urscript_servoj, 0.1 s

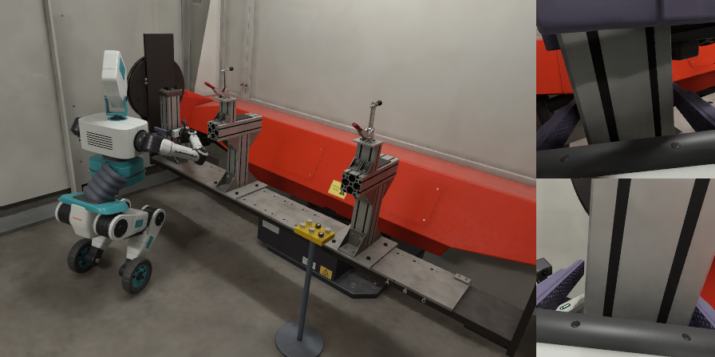R joints 62 25 -63 76 -36 37 -81, 591 89 223, 19 98 1, 98 -19 0, 128. L joints 52 40 -77 100 -54 -20 -66, 619 13 130, 76 -65 2, -65 -76 0, 128. Torso joints 39. Base. Camera -1538 -1502 1043, 85 33 -41, 39 -92 7
servoj([1.0788, 0.4351, -1.0925, 1.3204, -0.6250, 0.6414, -1.4072]) # right
rq_move(0) # right
servoj([0.9082, 0.6927, -1.3424, 1.7418, -0.9393, -0.3440, -1.1500]) # left
rq_move(0) # left
set_torso([0.039])
set_base([0.000, 0.000, 0.0000])

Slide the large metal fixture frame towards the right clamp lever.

servoj([1.0798, 0.4452, -1.1073, 1.3940, -0.6330, 0.6474, -1.4011]) # right
servoj([0.9184, 0.6949, -1.3824, 1.8146, -0.9240, -0.3816, -1.2085]) # left
